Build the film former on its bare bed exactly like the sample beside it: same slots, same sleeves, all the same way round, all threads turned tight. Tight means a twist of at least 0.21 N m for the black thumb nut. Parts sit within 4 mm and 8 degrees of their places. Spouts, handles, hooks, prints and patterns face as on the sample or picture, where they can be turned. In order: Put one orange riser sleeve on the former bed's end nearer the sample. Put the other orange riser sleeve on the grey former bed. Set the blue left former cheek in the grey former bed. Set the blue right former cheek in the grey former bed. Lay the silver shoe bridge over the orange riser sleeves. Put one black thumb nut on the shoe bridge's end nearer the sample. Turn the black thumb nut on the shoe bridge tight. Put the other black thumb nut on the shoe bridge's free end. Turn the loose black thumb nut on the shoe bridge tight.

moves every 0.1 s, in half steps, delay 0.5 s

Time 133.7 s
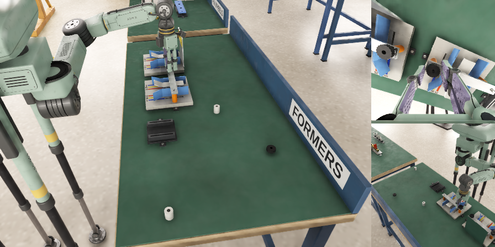C539 R475650538500600501564500424038e387607530

R500500500500388500500
R500500500500390500500e498470489
R500500500500390500500
R500500500500388500500e500500500
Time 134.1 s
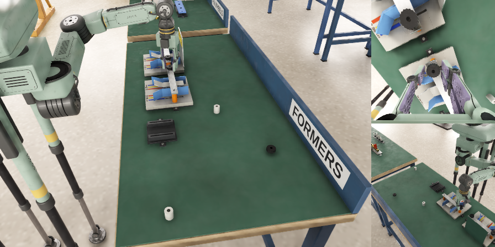C539 R475650538500600501600501491038e386601528

R500500500500388500500
R500500500500388500500
R500498500500390500500e500500500
R500500500500390500500
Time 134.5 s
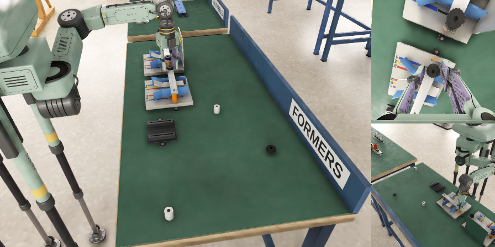C539 R475650538499600500577500563038e386596526

R500502500500388500500e499508503
R500500500500390500500
R500498500500390500500
R500498500500388500500e497500499
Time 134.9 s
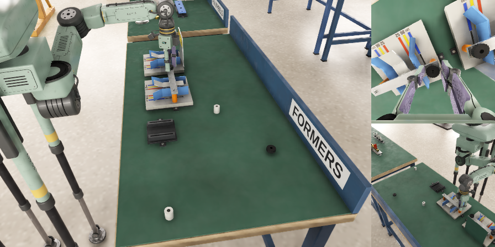C539 R475650538499600500510500600038e386596526

R500500500500390500500
R500502500500388500500
R500500500500390500500e499504503
R500498500500388500500
